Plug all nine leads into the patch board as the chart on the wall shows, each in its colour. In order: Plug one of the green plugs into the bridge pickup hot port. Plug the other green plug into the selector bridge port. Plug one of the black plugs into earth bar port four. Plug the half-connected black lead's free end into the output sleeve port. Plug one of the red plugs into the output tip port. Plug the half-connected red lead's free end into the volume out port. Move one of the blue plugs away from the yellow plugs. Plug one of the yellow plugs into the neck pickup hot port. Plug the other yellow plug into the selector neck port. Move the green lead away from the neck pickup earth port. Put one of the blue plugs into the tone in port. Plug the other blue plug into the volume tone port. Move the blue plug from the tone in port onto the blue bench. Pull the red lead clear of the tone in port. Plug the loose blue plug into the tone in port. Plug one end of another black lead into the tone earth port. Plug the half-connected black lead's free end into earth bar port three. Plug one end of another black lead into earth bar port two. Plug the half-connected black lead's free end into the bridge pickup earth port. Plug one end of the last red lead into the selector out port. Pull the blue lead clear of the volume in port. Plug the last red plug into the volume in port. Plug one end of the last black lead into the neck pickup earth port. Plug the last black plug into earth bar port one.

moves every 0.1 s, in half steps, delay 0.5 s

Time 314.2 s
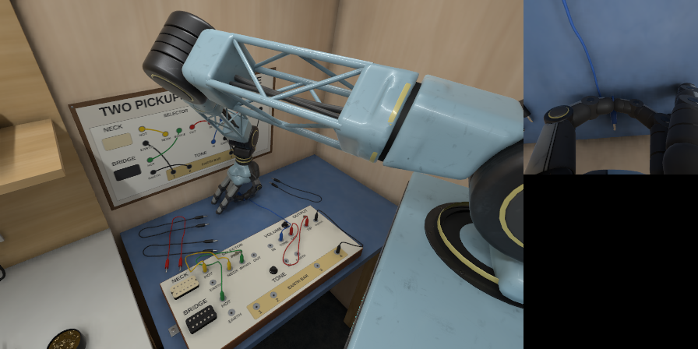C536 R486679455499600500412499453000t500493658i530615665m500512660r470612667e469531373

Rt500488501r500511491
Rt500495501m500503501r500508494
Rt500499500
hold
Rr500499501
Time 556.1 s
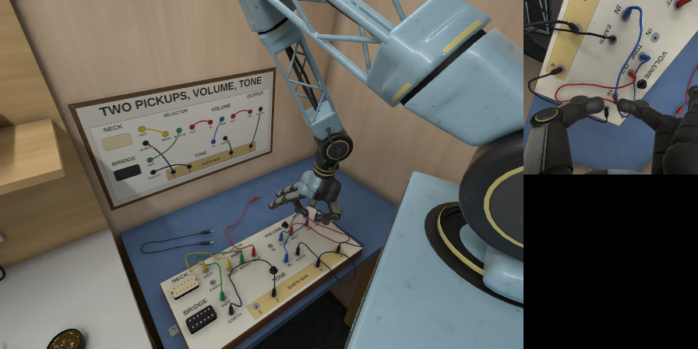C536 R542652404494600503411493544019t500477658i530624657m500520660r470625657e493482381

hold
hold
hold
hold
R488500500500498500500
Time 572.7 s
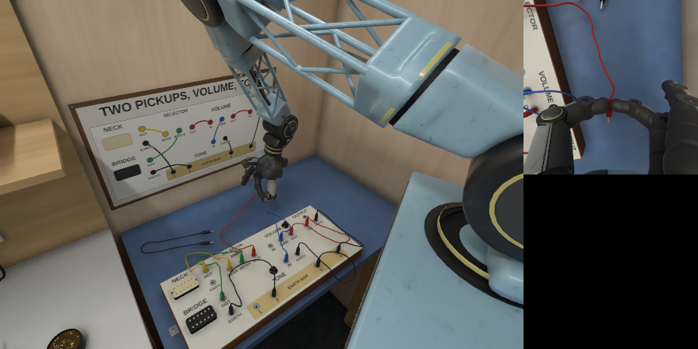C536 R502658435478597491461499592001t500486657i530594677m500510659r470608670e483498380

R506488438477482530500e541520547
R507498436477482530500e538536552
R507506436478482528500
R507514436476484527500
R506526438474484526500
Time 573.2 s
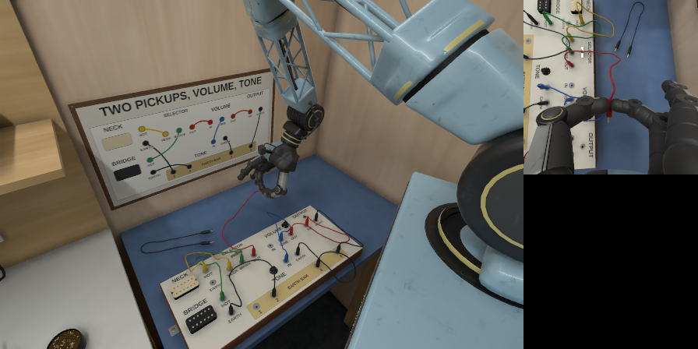C536 R504640416454584471446499584001t500486657i530594677m500510659r470608670e499484388

R505538439474482526500
R503554446474482526500e519610552
R502564454475484525500
R504566467478486520500
R503556480484490514500
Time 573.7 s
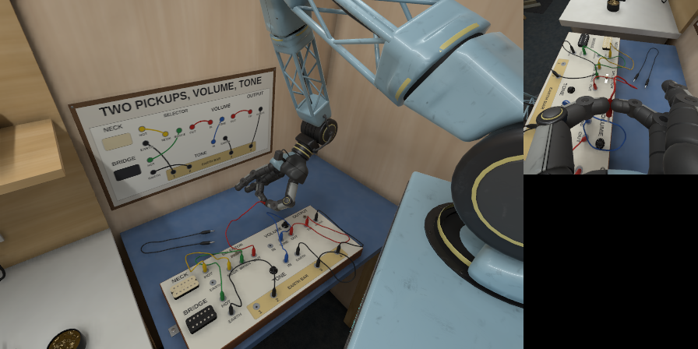C536 R505640399441563449434500575001t500486657i530594677m500510659r470608670e508495401

R502540489490494508500
R500526496t500517490m500473481
R498514499
R500504500500500500500
hold
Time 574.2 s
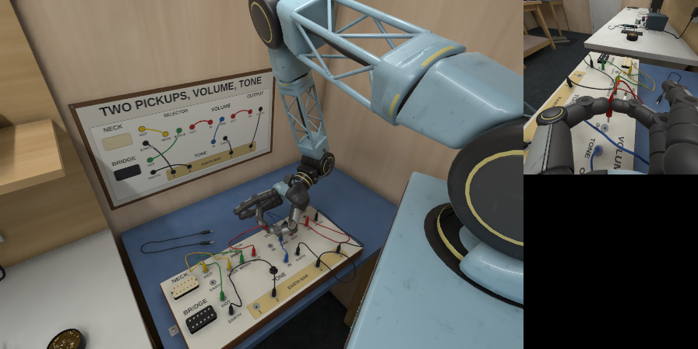C536 R506654387440538430424500565001t500486657i530594677m500510659r470608670e513522412

hold
R505508503e494512499
R510516506e497520501
R505518503e501520503
R500516500e505510503
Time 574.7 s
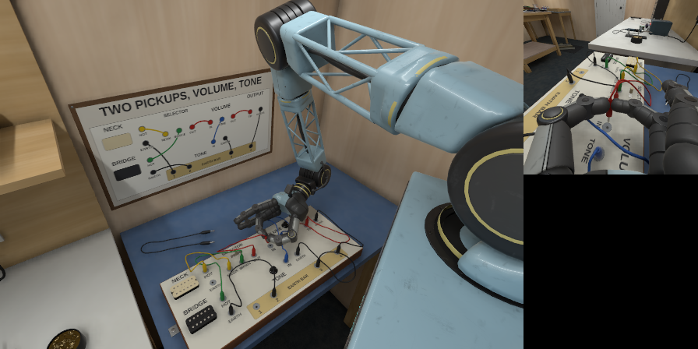C536 R506659386440534427423500564001t500486657i530594677m500510660r470608670e514527413

R498510499e503506502
hold
R500502500
hold
hold
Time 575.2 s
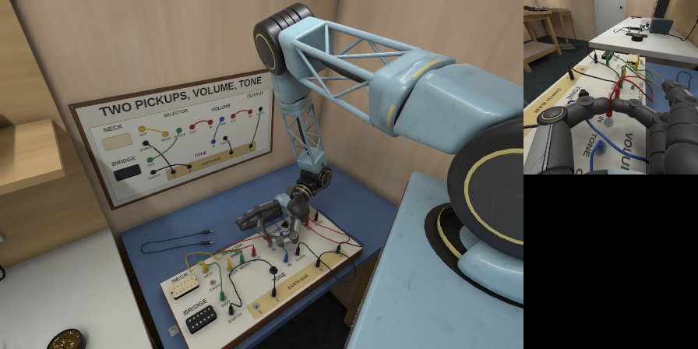C536 R507661387440534427423500564001t500486657i530594677m500510660r470608670e514530414

hold
R502500504
R506500506
R508498510505500496500
R511498512511500490500
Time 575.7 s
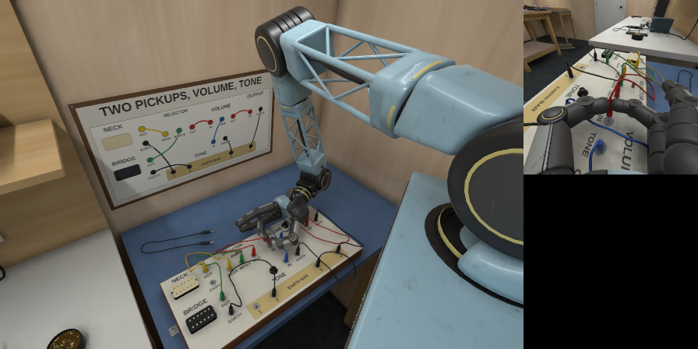C536 R507663387440534427423500564001t500486657i530594677m500511660r470608670e514531414

R510500514517500487500t500518488m500471479
R509502512519500484500
R508504510519500484500e464464475
R505506508517498484500e468468475
R504506505511498490500e481484486
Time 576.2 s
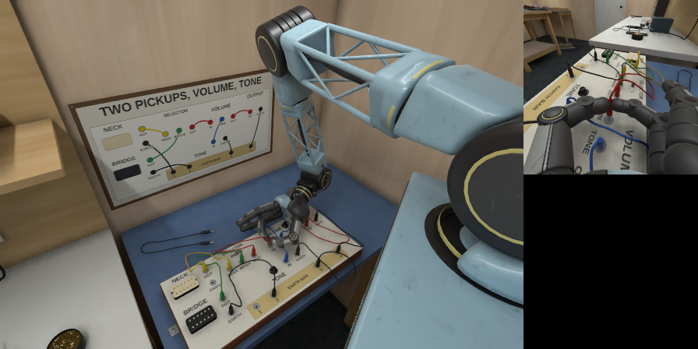C536 R508662388441537428423500564001t500486658i530594677m500510660r470608670e514528413

hold
hold
hold
R506508506
R506512506
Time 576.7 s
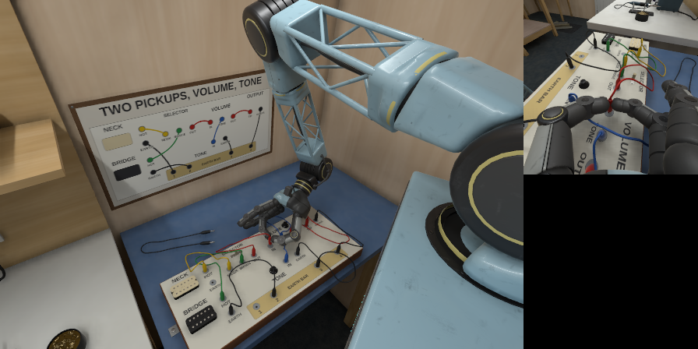C536 R509663389447553434422500563002t500486658i530594677m500511661r470608670e507520408

R506516506
R504518505
R504522505
R502522504
R503518502
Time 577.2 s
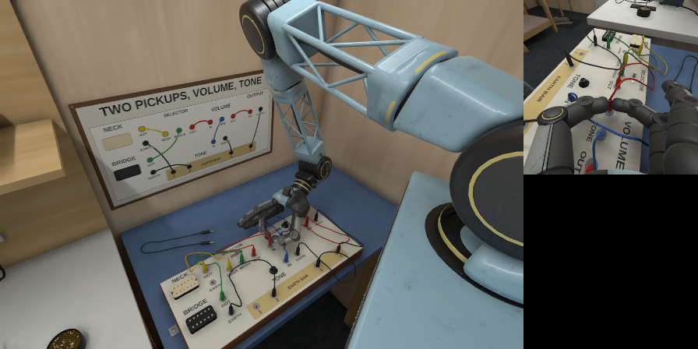C536 R509663389447554435422500563002t500486658i530594677m500511661r470608670e507520408

hold
hold
R503512502
hold
R503514502
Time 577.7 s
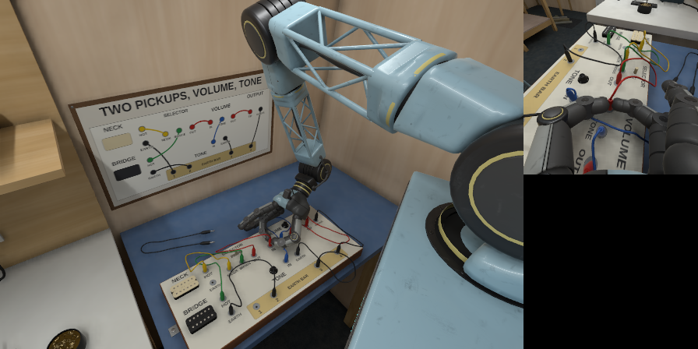C536 R509666389447554434422500563003t500486658i530594677m500511661r470608670e508523409

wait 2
R502512501t500517489i500503498m500472480r500502499
R502510501t500508494i500515492m500485489r500506496
R502508501t500497499i500524486m500502497r500510493
R502506501t500493500i500521486m500508499
R502502501t500492501i500514490m500509500
R502494501t500492501r500507494
R505486503t500496500m500503500r500508493
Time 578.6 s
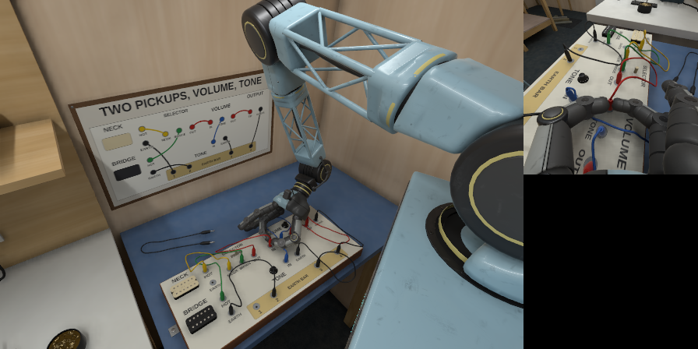C536 R509666389447554435422500563003t500485658i530596676m500512661r470608670e508523409

R507474507t500499500i500505496
R510456514503502499500t500501500i500505496m500499500r500503497e498464492
R511440516504504498500
R505428515507510493500
R498424515512516489500i500502498
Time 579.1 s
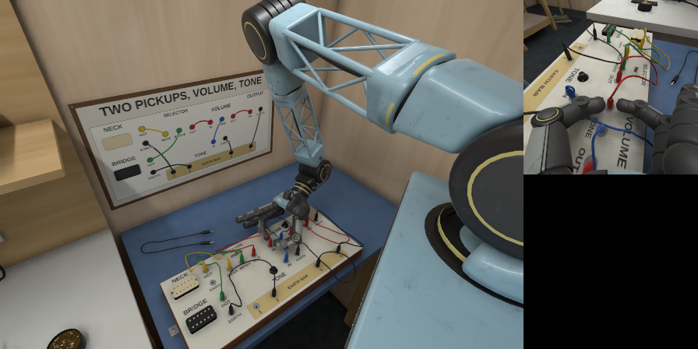C536 R510666390447555435422500563020t500477658i530620662m500520660r470620661e508522409

R479426511518520483500e477388443
R460432508520520479500e459388422
R443448505519522477500e450404414
R435466506519522477500e447420411
R429482505518522476500e446438410
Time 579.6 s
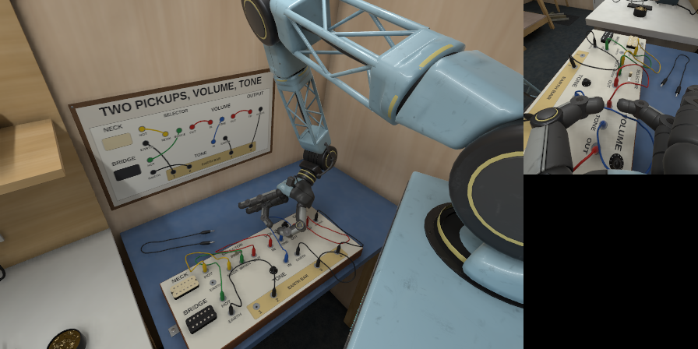C536 R512652394446559440426500567019t500478658i530623659m500520660r470624657e508504405

R426494506518522476500e444452409
R426502506516522475500e441464409
R426512506516522475500
R425524507514522473500
R425540507515522472500
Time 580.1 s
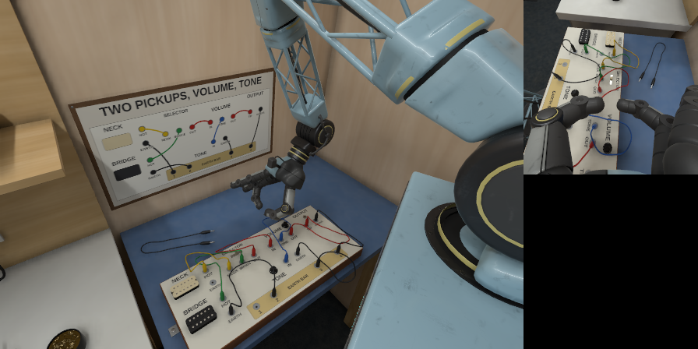C536 R501639396448576461439500579018t500478658i530623659m500520660r470624657e499483388

R425554507514522471500
R423564506514522471500e426550426
R425568507511522471500e427562428
R429568508510520473500e430570431
R439562507509520475500
